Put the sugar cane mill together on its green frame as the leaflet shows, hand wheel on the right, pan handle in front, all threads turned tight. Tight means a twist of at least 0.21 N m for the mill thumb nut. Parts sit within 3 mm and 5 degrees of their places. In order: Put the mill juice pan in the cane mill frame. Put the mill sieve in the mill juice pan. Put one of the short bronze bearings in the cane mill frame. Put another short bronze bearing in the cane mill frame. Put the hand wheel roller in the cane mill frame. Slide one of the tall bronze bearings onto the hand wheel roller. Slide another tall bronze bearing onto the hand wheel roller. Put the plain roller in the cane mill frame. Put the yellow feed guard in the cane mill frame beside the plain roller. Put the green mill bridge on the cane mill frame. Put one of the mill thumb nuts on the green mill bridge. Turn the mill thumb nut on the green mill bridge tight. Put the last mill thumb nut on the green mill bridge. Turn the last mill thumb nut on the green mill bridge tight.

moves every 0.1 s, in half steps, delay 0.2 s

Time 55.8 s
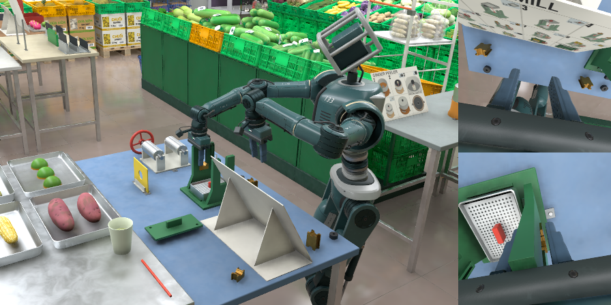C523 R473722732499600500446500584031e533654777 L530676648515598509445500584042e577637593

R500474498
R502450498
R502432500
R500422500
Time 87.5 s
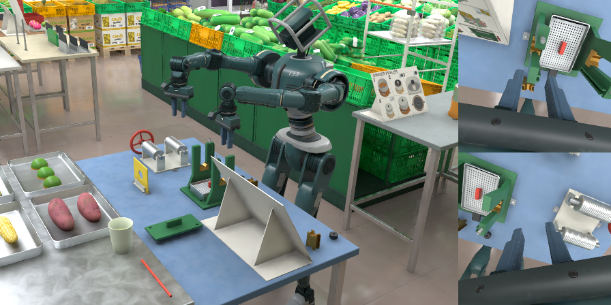C523 R452676748499600499408500539031e482632817 L502690706501600500445501583031e576639700

R471524537494540500540 L542464439
R466528547492548498540 L551458426
R468526547492550498500 L553458426
R466528547492552498500 L553458424
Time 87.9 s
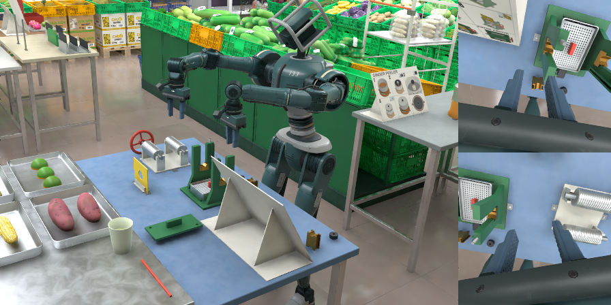C523 R448680754499600496418501557053e478632824 L508685697501600500445501583031e581638698

R466528545492550498500 L548460430
R466528547494550498500 L529476457
R464528549494550498500
R464528547492550500500 L500500500
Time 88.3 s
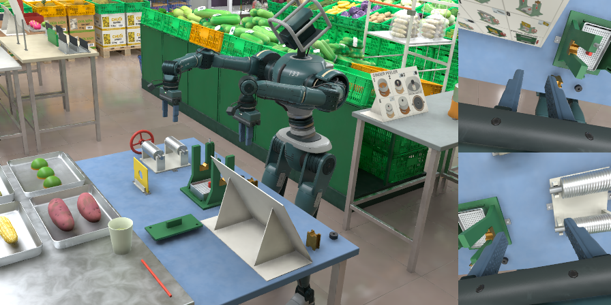C523 R440686764497600490446507584080e472635837 L520676682501600500445500583031e591635695

R464528547492550500500
R466528547492550498500
R464528549492550498500
R464526549494550500500
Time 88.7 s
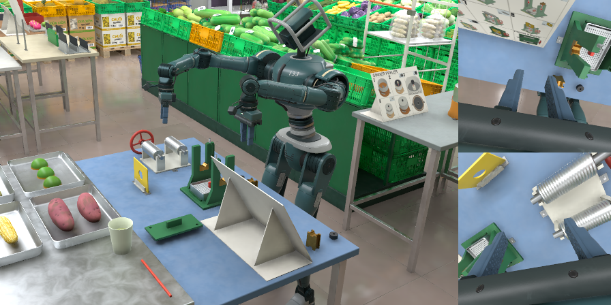C523 R432692774494599486482512598080e469638848 L520676681501600500445501584031e592635694

R464528549494550500500
R466528547492550498500
R466528549492550498500
R464528549494550500500
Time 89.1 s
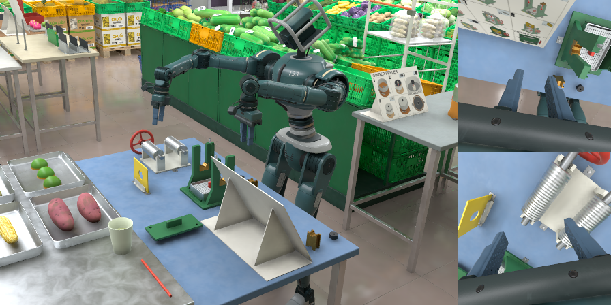C523 R424698785489598484520518596080e467641858 L520676681501600500445501583031e592635694

R464528549494550500500
R464528549492550498500
R464528551492550500500e503508528
R464528551492550500500e503504522 Le502492502
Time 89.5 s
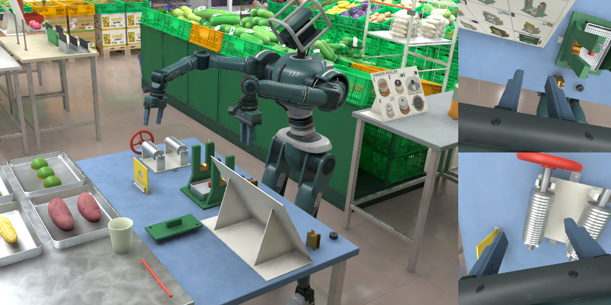C523 R415704796483597484555523580080e467644865 L520676681501600500445501583031e592635694

R468524545492546500500
R481514527496528500500
R494506510
hold
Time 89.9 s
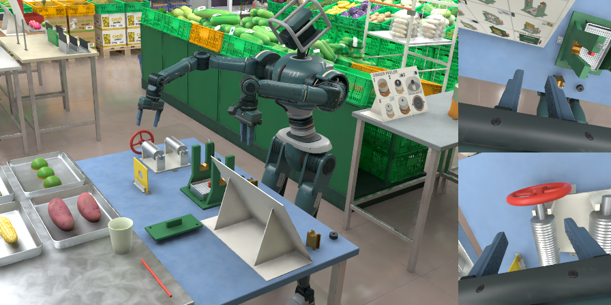C523 R408710806478596485580526554080e468645870 L520676681501600500445501583031e592634695

hold
R513518478
R527538457
R532546449
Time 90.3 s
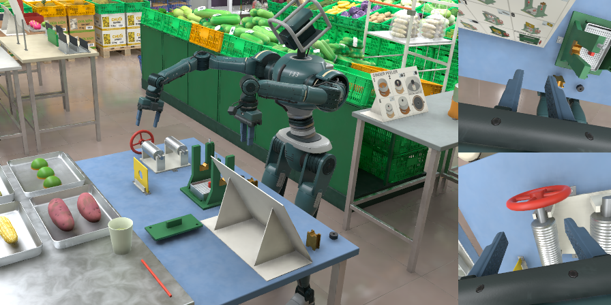C523 R408711806478596485581526553080e468646871 L520676681501600500445501583031e592634695

R528544453
R521544463
R509544476
R499546484
